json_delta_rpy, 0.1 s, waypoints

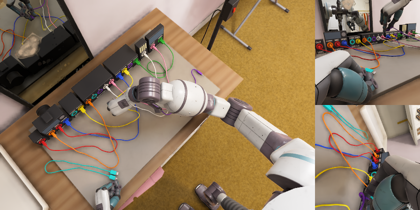R 741 -19 122, 55 -10 -83, 17 99 0, 0, tips 19 45 153, 25 69 156, 9 56 79. L 485 239 -6, 14 -55 -82, -94 18 -29, 0, tips 46 -81 125, 29 -56 79, 8 -50 80. Base. Camera 374 84 1095, 22 -22 -95, -70 -71 0

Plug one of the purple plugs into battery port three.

{"right": {"position": {"x": 57.2, "y": 15.7, "z": -40.6}, "rotation": {"roll": 2.9, "pitch": 7.9, "yaw": 10.6}, "thumb": {"thumb_x": 5.9, "thumb_y": 26.4, "thumb_z": -9.7}, "index": {"index_x": 4.6, "index_y": -27.9, "index_z": -12.1}, "middle": {"middle_x": 0.0, "middle_y": 0.0, "middle_z": -0.1}}, "left": {"position": {"x": 0.5, "y": -0.5, "z": -10.1}, "rotation": {"roll": -0.9, "pitch": 0.4, "yaw": 0.0}, "thumb": {"thumb_x": -3.6, "thumb_y": 0.1, "thumb_z": 0.8}, "index": {"index_x": -0.1, "index_y": 0.3, "index_z": 0.8}, "middle": {"middle_x": -0.1, "middle_y": 0.7, "middle_z": 2.9}}, "base": {"forward": 0.0, "left": 0.1, "turn_left": 0.0}}
